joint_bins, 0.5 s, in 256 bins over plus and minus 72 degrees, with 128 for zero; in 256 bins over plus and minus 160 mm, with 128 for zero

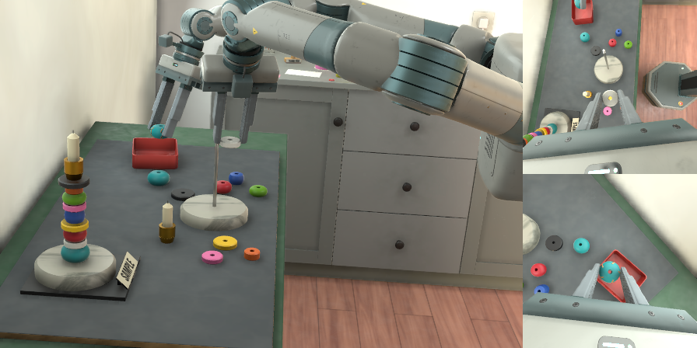R joints 100 24 -106 58 -69 63 -15, 848 -164 103, 27 28 -92, 71 -70 0, 48. L joints 122 49 -111 94 123 -73 146, 643 242 238, 11 -37 -92, -96 -28 -1, 37. Torso joints 626. Camera 488 1752 743, 6 -93 -36, -99 -8 6

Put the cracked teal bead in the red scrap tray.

126 128 128 125 127 127 129 85 128 128 128 128 128 128 128 63 128
